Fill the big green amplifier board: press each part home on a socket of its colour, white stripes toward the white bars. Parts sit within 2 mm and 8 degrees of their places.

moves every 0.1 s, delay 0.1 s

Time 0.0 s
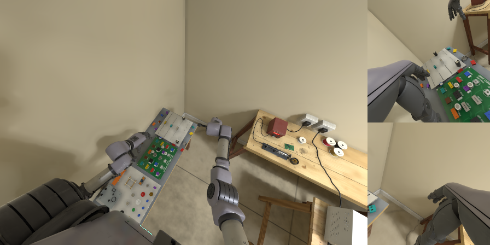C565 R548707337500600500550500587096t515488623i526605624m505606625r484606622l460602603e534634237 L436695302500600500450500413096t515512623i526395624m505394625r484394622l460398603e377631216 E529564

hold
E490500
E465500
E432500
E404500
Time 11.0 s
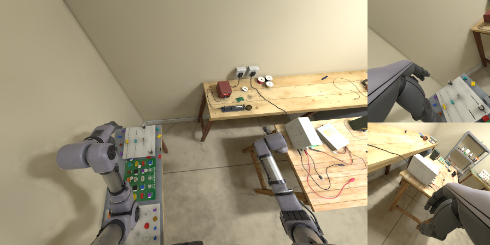C565 R631691301499600500600501510031t515524625i523570626m505570625r489540566l473538560e601642216 L419640297494600505511505401096t515512623i526395624m505394625r484394622l460398603e439653221 E494564

hold
R501504502
R502508502501501500500
R502512501
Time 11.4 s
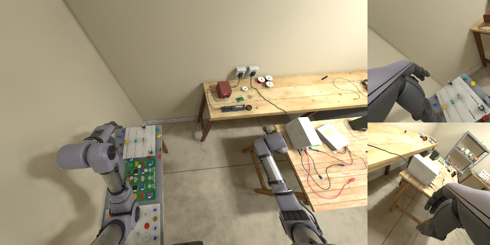C565 R632691301499600500599501510031t515524625i523570626m505570625r489540566l473538560e601643216 L419640297494600505511505401096t515512623i526395624m505394625r484394622l460398603e439653221 E494564

R501514500
R500510500
hold
R500500500
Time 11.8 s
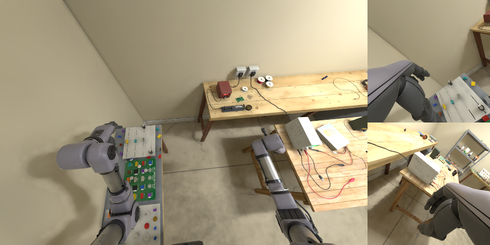C565 R632697301499600501600501509031t515524625i523570626m505570625r489540566l473538560e599644217 L419640297494600505511505401096t515512623i526395624m505394625r484394622l460398603e439653221 E494564

hold
B500500501
B498501507
B496502515
B495502517
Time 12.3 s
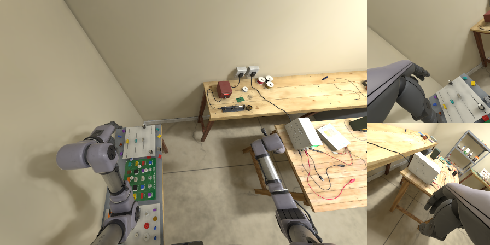C565 R631696303499600501599500510031t515524625i523570626m505570625r489540566l473538560e598644218 L418640295494600505512505401096t515512623i526395624m505394625r484394622l460398603e438653219 E494564

hold
B499500502
B500500502
B500501504
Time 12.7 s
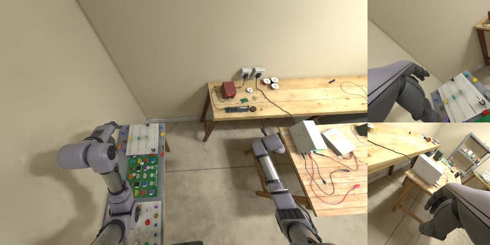C564 R631695305500600501600500509031t515524625i523570626m505570625r489540566l473538560e598642220 L418638301494600505510505401096t515512623i526395624m505394625r484394622l460398603e438651224 E494564

B499501506
B498501508
B497501509
B497501510
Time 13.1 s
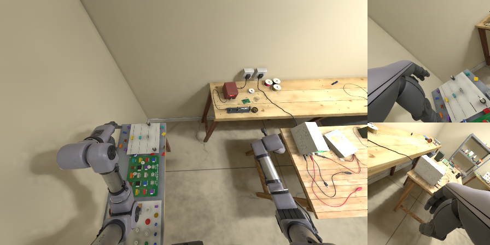C564 R631695305499600501600500509031t515524625i523570626m505570625r489540566l473538560e597642220 L418638300494600505511505401096t515512623i526395624m505394625r484394622l460398603e438651224 E494564

B497501511
B497502513
B496502514
B496502515
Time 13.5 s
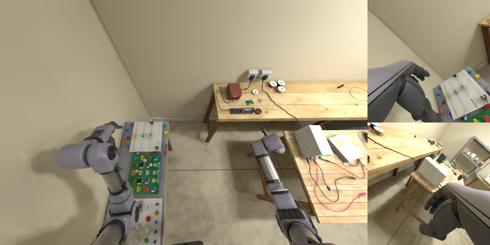C563 R634693305499600501599500511031t515524625i523570626m505570625r489540566l473538560e602641219 L421636295494600505513505401096t515512623i526395624m505394625r484394622l460398603e442649218 E494564

B496502516
B496502517
B495502516
B495502517
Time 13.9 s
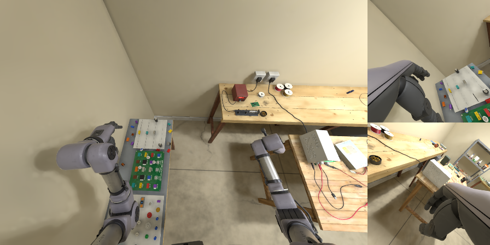C564 R634695300499600501600500510031t515524625i523570626m505570625r489540566l473538560e601642215 L421638294494600505511505401096t515512623i526395624m505394625r484394622l460398603e441651218 E494564

B496502517
B496502517
B495502517
B495502517
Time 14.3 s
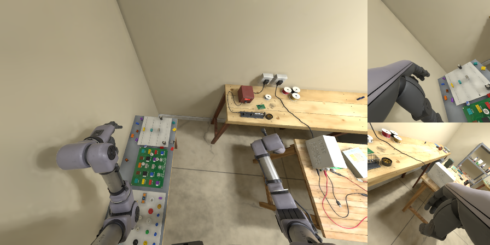C564 R634695301499600501599500511031t515524625i523570626m505570625r489540566l473538560e602643216 L421639292494600505513505401096t515512623i526395624m505394625r484394622l460398603e442652215 E494564

R500500500 B496502516
B496502515
B496502515
B497502514
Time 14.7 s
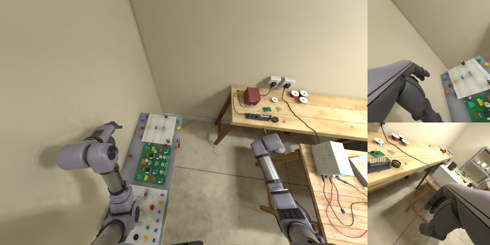C564 R633693295499600501600500509031t515524625i523570626m505570625r489540566l473538560e599640210 L420636290495600505510505401096t515512623i526395624m505394625r484394622l460398603e440649214 E494564

B497502512
B497501511
B497501510
B498501509
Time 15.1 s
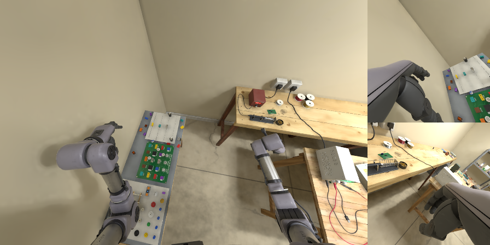C564 R634700299499600501600500510031t515524625i523570626m505570625r489540566l473538560e601647215 L421643293494600505511505401096t515512623i526395624m505394625r484394622l460398603e441656217 E494564

B498501507
B498501505
B499500504
hold
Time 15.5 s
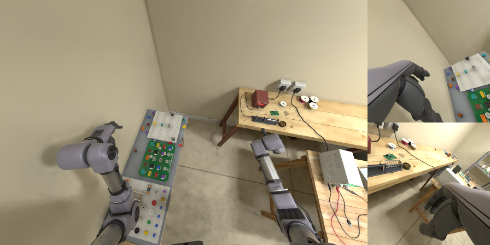C564 R635695303499600501600500509031t515524625i523570626m505570625r489540566l473538560e602642218 L422638298494600505511505401096t515512623i526395624m505394625r484394622l460398603e442651222 E494564

hold
B500501501
B499501503
B498501504
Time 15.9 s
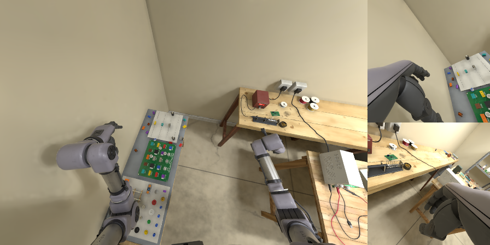C564 R635695303499600501600500509031t515524625i523570626m505570625r489540566l473538560e602642218 L422638298494600505511505401096t515512623i526395624m505394625r484394622l460398603e442651222 E494564

B498501506
B498501507
B498500508
B498501508
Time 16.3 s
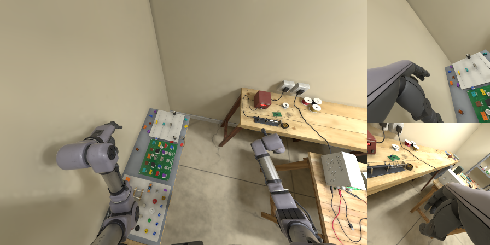C564 R639694303499600501600501509031t515524625i523570626m505570625r489540566l473538560e606641218 L426637299494600505510505401096t515512623i526395624m505394625r484394622l460398603e446650223 E494564

B498501508
B498501507
B498501507
B499501506
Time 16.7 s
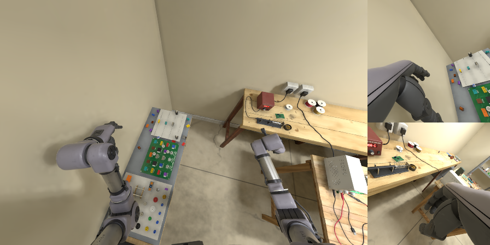C564 R639694303499600501600500509031t515524625i523570626m505570625r489540566l473538560e606641218 L426637299494600505510505401096t515512623i526395624m505394625r484394622l460398603e446650223 E494564

B499500504
B499500503
hold
hold
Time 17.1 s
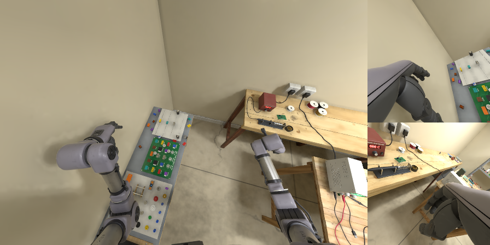C564 R640694303499600501600500509031t515524625i523570626m505570625r489540566l473538560e606641218 L427637299494600505510505401096t515512623i526395624m505394625r484394622l460398603e446650223 E494564

hold
hold
L500500500500500500500l500499499
hold
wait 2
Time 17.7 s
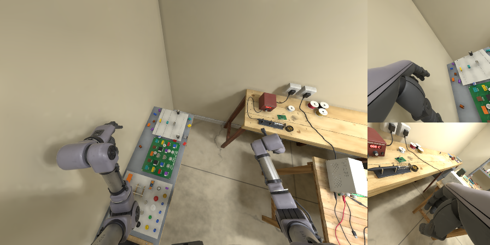C564 R640694303499600501600500508031t515524625i523570626m505570625r489540566l473538560e606641218 L427637299494600505509505401096t515512623i526395624m505394625r484394622l461401605e446650223 E494564

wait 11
B500500501
B500500504
B499499507
Ll500498499 B499499507
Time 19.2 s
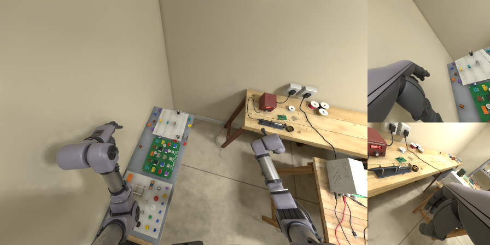C564 R638695300499600501600500509031t515524625i523570626m505570625r489540566l473538560e605642215 L425638295494600505510505401096t515512623i526395624m505394625r484394622l461401605e445651218 E494564

Ll499496498
Ll499495497
hold
hold
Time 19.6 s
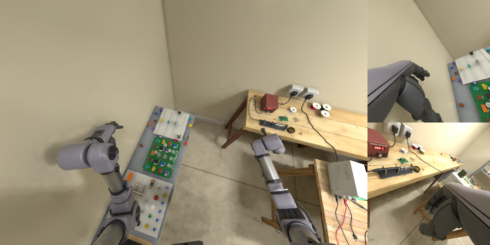C564 R637693300499600501600500508031t515524625i523570626m505570625r489540566l473538560e602641216 L424637298494600505508505400096t515512623i526395624m505394625r484394622l461402605e443650222 E494564

hold
L499500500500500500500
Ll499494497
hold
Ll498493496
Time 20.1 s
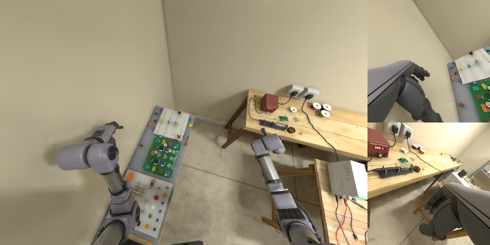C564 R637693300499600501600500508031t515524625i523570626m505570625r489540566l473538560e602641216 L424637298494600505507505400096t515512623i526395624m505394625r484394622l461401605e443650222 E494564

Ll498492495
Ll498492495
Ll498492495
Ll498492495
hold
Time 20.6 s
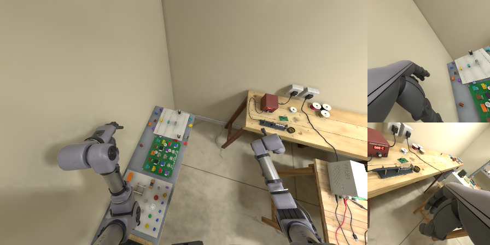C564 R637693300500600501600500508031t515524625i523570626m505570625r489540566l473538560e602641216 L425637298494600505508505400096t515512623i526395624m505394625r484394622l460399604e443650222 E494564

hold
L499499501
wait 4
B500500501
B498500505
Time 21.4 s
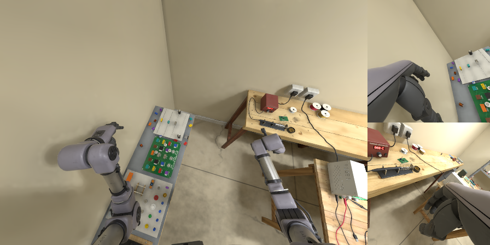C564 R637693300499600501600500508031t515524625i523570626m505570625r489540566l473538560e602641216 L425637298495600505508505400096t515512623i526395624m505394625r484394622l460397603e444650222 E494564

L498499501 B497500507
B498500506
hold
hold
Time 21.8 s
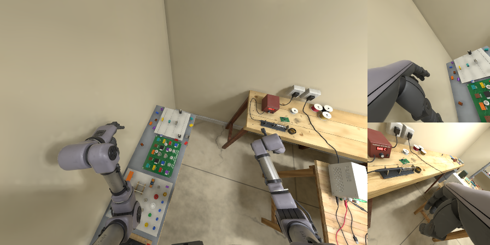C564 R637693301500600501600500508031t515524625i523570626m505570625r489540566l473538560e602641216 L425637298495600505505505400096t515512623i526395624m505394625r484394622l460395602e444650222 E494564

Ll499497498
hold
hold
L498499500500500500500l499498498
Ll500498499
